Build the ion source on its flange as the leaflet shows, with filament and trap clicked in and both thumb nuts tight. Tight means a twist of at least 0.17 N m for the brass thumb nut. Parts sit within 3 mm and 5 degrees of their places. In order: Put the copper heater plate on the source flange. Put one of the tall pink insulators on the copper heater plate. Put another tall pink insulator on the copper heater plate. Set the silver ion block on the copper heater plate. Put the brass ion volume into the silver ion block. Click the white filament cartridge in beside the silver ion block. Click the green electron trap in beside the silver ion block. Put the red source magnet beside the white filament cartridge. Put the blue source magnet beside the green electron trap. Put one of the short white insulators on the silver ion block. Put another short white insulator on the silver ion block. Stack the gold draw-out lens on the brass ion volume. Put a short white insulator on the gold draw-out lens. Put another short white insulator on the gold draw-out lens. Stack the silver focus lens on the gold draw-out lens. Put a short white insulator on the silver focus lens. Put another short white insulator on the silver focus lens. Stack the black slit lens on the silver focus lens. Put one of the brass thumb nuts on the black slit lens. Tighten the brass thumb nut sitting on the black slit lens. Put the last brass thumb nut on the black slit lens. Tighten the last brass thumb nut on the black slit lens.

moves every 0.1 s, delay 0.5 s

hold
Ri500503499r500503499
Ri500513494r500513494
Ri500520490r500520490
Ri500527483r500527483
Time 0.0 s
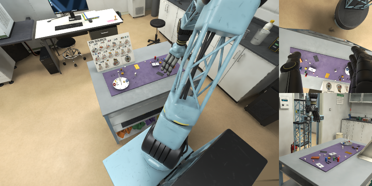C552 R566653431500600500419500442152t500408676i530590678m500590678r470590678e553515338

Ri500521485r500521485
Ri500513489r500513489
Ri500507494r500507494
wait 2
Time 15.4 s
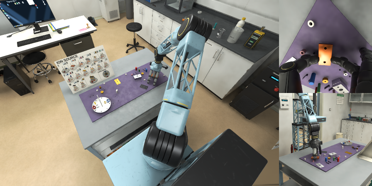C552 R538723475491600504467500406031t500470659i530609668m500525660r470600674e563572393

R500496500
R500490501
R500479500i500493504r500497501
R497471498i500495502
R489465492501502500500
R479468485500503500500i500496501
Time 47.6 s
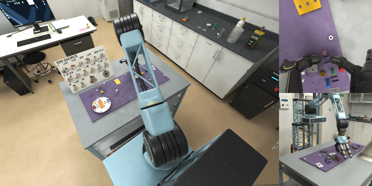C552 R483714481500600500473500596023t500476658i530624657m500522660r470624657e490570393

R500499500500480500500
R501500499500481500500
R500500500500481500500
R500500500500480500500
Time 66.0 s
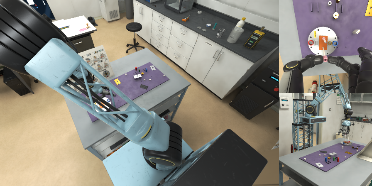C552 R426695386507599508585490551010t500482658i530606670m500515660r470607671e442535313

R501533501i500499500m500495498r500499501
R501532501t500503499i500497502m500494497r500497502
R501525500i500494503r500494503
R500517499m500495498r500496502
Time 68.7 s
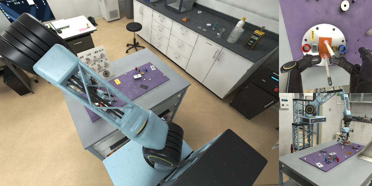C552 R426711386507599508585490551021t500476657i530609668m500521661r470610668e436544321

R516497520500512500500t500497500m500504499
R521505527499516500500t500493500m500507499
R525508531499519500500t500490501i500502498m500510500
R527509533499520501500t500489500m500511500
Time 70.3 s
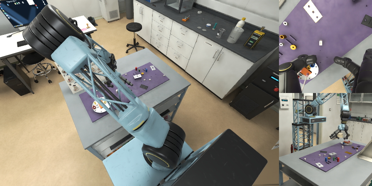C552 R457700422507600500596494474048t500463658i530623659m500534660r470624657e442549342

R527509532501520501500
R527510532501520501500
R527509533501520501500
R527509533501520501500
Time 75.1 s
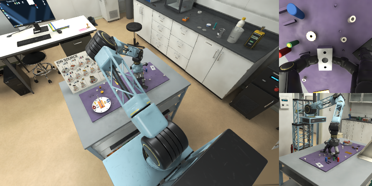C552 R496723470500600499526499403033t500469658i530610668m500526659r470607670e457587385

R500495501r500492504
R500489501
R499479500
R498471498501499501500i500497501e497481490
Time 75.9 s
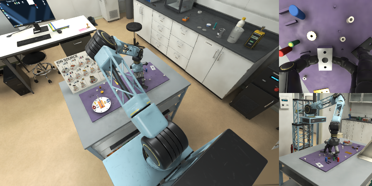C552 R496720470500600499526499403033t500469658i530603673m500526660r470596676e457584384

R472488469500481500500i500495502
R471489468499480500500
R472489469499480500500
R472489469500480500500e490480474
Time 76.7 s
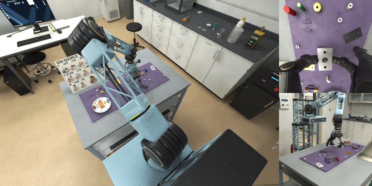C552 R480707452500600500562500421033t500469658i530595676m500526660r470595676e450565367

R471489468499480500500e497480474
R472488469500480500500e498480474
R472488469500480500500
R472488469500480500500
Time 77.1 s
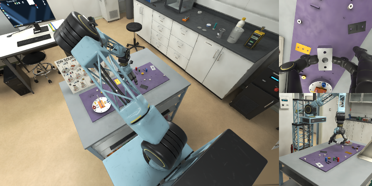C552 R469703440499600501581501442033t500469658i530594676m500526660r470595676e446556356

R471488469500480500500
R472489469499481500500
R472489469499481500500
R472489469499480500500
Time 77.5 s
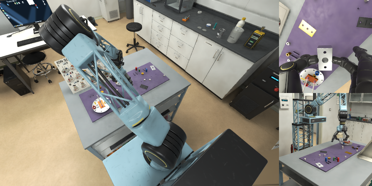C552 R455698426500600501596500471033t500469658i530594676m500526660r470595676e445548346

R473488469500480500500
R472488469500480500500
R473489470499481500500
R474490472499482500500
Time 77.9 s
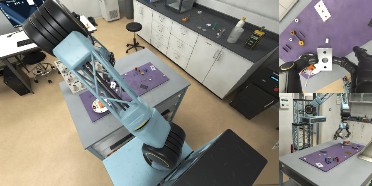C552 R445695415500600500600500494033t500469658i530594676m500526660r470595676e446541336

R478491475499484500500
R480491478500486500500
R484493481500488500500
R485495485500490501500
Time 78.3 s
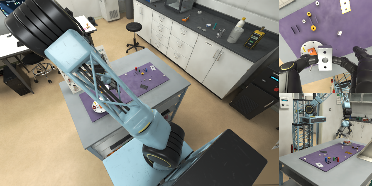C552 R433690401500600500597500525033t500469658i530594676m500526660r470595676e447535326

R491501490499493501500
R495506495
R499506498500499500500
hold
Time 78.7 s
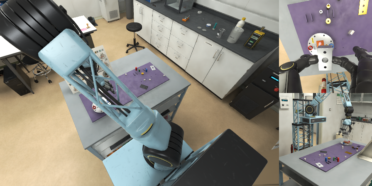C552 R426688394500600500591500542033t500469658i530594676m500526660r470595676e447532320

hold
hold
hold
hold
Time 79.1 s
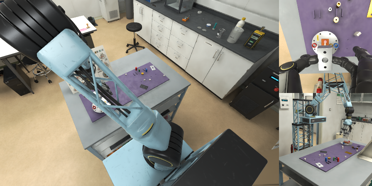C552 R423690391500600500588500548033t500469658i530594676m500526660r470595676e447533320

R500498500
hold
hold
hold
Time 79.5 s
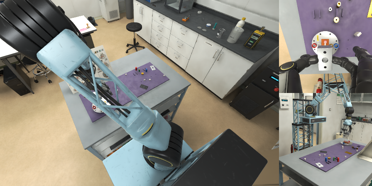C552 R423690391500600500588500548033t500469658i530594676m500526660r470595676e447533320

R500501500502501501500
R500504500503502501500
R500506499503502501500
R500506500
R501507500
R501507500
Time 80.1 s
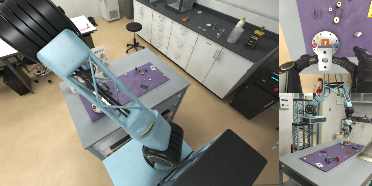C552 R423690391500600500588500548033t500469658i530594676m500526660r470595676e447533320

R500505499
R500502499
hold
R502499499
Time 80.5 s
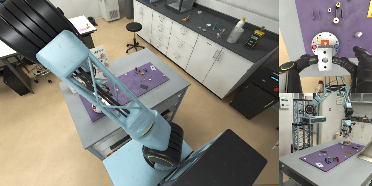C552 R423693391499600503589500546033t500469658i530594676m500526660r470595676e446534320

R501499500
R501499501
R500499501
R499499500
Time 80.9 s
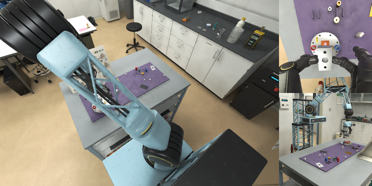C552 R423696391499600503589500546033t500469658i530594676m500526660r470595676e445535321

R499499500
hold
R501499500
hold
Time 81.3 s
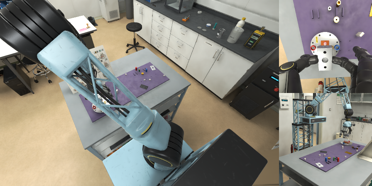C552 R423696391499600503589500546033t500469658i530594676m500526660r470595676e445535322

hold
hold
hold
R500506500
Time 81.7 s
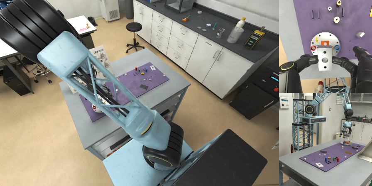C552 R423696391499600503589500546033t500469658i530594676m500526660r470595676e445535322

R500515499501501500500
R501522499
R501523499502500500500
R501522500e490514510
R501521500e491513509
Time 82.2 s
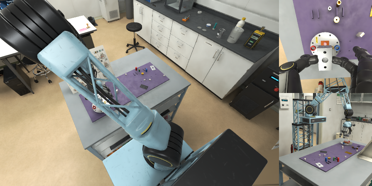C552 R423697391499600503589500546033t500469658i530594676m500526660r470595676e444536322

R500516500
R500512500t500512495m500482492
Rt500504499m500493498
Rt500499500m500499500
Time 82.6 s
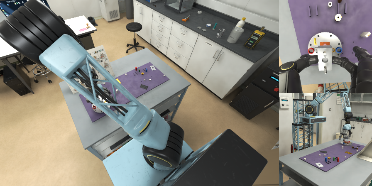C552 R423707391499600505589499545033t500469658i530594676m500526660r470595676e440541326

Rm500500499
Rt500499499m500500499
Rm500500499
Rt500497499m500502499
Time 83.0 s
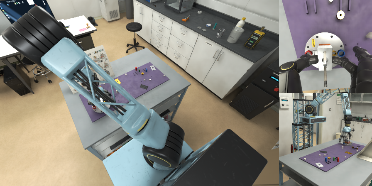C552 R423713391499600505589499545034t500469658i530594676m500527660r470595676e438545329

Rt500496500m500503499
Rt500496500
Rt500499500i500509496m500502500r500508496
Ri500519490r500517491
Rt500501500i500520488r500517490
Ri500516489r500516489
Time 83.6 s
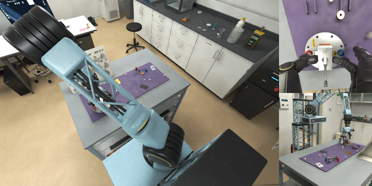C552 R423712391499600505589499545040t500466657i530594676m500530660r470595676e439544329

Ri500512490r500514489
Ri500509493r500511492
Rr500507495
R501494500i500503498
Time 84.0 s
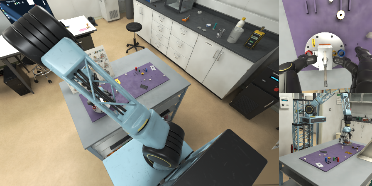C552 R423712391499600505589499545044t500464657i530607670m500532659r470607671e439544329

R501482500
R500467501r500501499
R499456502500501500500
R497456508
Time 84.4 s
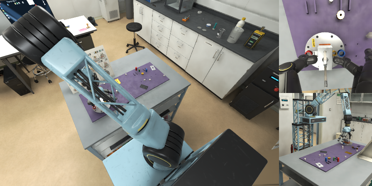C552 R423712391499600505589499545044t500465657i530623658m500532659r470623658e439544329

R496466517
R493485530499500499500t500505501m500497501
R490505541498501499500t500507501m500496501
R488519548t500506500m500495500
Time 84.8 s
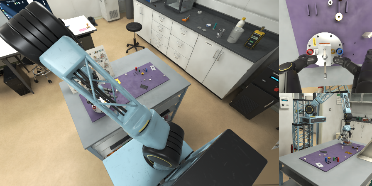C552 R423704391498600506589499545044t500465657i530625657m500532659r470623659e442538323

R487526549498501500500t500505500m500495500
R488527547498501500500m500496500
R489527546499502500500t500499500m500499500
R490525543t500502498i500499501m500494497r500500499
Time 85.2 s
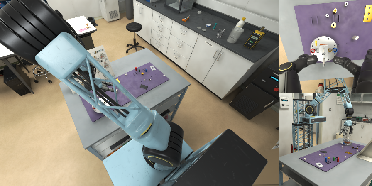C552 R421692399499600505589499545040t500467658i530625657m500531660r470623658e442538324

R491521538499501501500t500500499i500500499m500499500r500502498
R492518532m500498500r500502498
R493515527t500504499i500498502m500494498r500501499
R495513521500501501500t500500501i500503497m500500501r500503497
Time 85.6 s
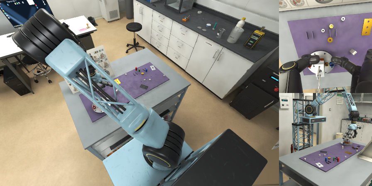C552 R416702419500600502590499543030t500472658i530625657m500525660r470623658e436554339

R497509516t500501501i500505496m500503501r500505496
R498506511r500505496
hold
hold
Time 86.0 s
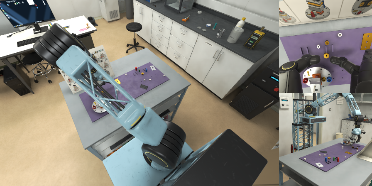C552 R413711433500600500591500542027t500473657i530621661m500523659r470621660e434566350

R500499500r500501499
hold
hold
R500506499500503500500
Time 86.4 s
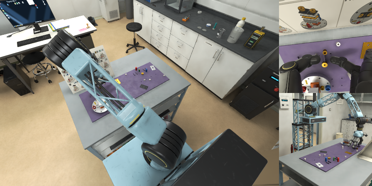C552 R411715439500600500591500541027t500474658i530624657m500524660r470624658e434570354

R500513498500507500500
R500519498500507500500
R500519498500506500500
R500516499e493513500
R500512500e495510500
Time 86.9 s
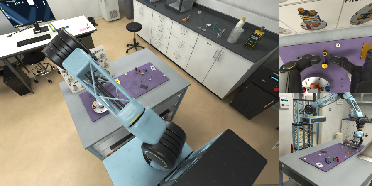C552 R411714439500600500591500541027t500474658i530625657m500524660r470623658e434571354

R500507500e497506500
Re500501501
hold
Rt500502500m500500501
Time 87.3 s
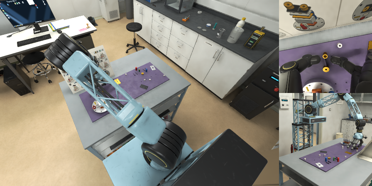C552 R411722438500600500595500532027t500474658i530625657m500524660r470623658e431576355

Rt500505500m500496501
hold
Rt500504500m500496501
Rt500503500m500496501
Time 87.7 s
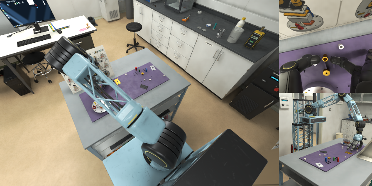C552 R411724439500600500595500532026t500474658i530625657m500524659r470623658e431577355

Rt500503500m500496501
Rt500503500m500496501
Rt500504499m500496500
Rt500500499m500499500
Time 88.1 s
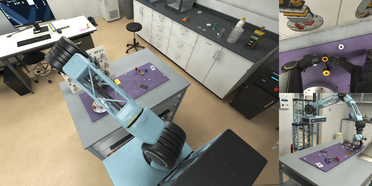C552 R411724439500600500595500532019t500478658i530625657m500520659r470623658e431577355

Rt500501498i500498502m500497498r500499500
Rt500502498i500493506m500495497r500495504
Rr500492506
Rt500503499i500492506m500495498r500493505
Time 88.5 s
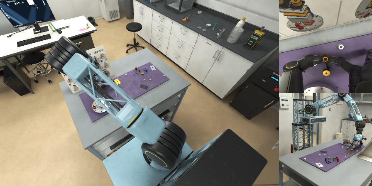C552 R411724439500600500595500532013t500481659i530625657m500517660r470623658e431577355

Ri500492506r500496503
Ri500492506r500498502
Ri500492505m500495498r500498501
R500498499t500504499i500492505
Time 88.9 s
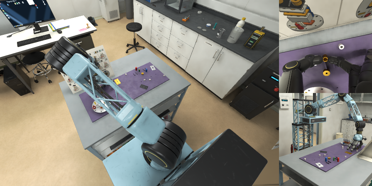C552 R411724439500600500595500532011t500481657i530621661m500515659r470617664e431577355

R500494499i500492505r500497502
R499485499i500492505r500494504
R500474500i500493504
R502463494500497500500r500497502
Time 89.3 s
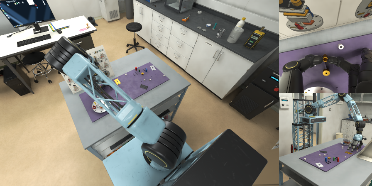C552 R411724439500600500595500532011t500481658i530611668m500515659r470611668e431577355

R505455483500493500500
R508457469500488500500
R511466459500484499500i500498501m500494497r500501499
R512476452499481499500
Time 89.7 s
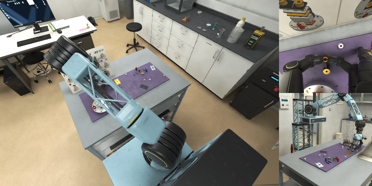C552 R411720438500600500595500532010t500482658i530603673m500515660r470606671e432573353

R513480449499479499500
R513481450499480499500r500497501
R513481452499481499500
R510483456499482499500i500499500r500496502
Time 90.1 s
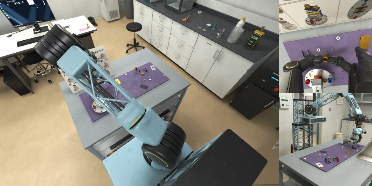C552 R413703430499600501590501543010t500482658i530599675m500515660r470605672e437556344

R510485461499484500500r500495503
R509489467499487500500
R507494473499490499500i500498501
R505502481499492499500
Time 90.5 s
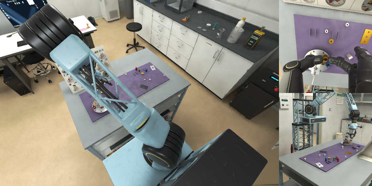C552 R418695410500600501575500566010t500482658i530598675m500515660r470603673e444541333

R502509490
R502510496
hold
R500501500
